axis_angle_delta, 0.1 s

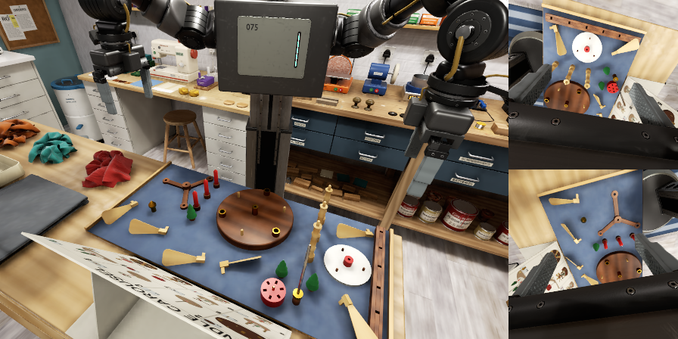R 413 -328 341, 0 0 -100, -96 29 0, 110. L 604 278 339, 0 -1 -100, 96 -30 0, 110. Camera 990 40 587, -80 -8 -59, -12 99 3

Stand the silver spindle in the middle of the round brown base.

right position: 0.0 0.0 0.0
left position: 1.4 -2.8 -1.5; rotation: -0.73 0.15 0.66 2.7
